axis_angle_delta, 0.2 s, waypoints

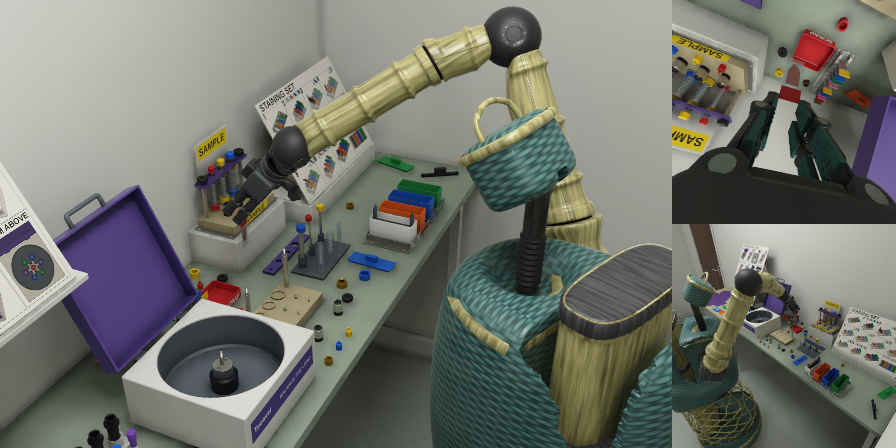R 712 155 1046, 58 25 -77, -44 90 -4, 25. Base. Camera -598 977 1922, 66 -55 -52, -65 -76 -2

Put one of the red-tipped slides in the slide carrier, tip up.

position: -1.3 -5.3 -0.1; rotation: 0.77 0.42 0.48 2.7; gripper: 2.2
base: 0.0 0.0 0.0
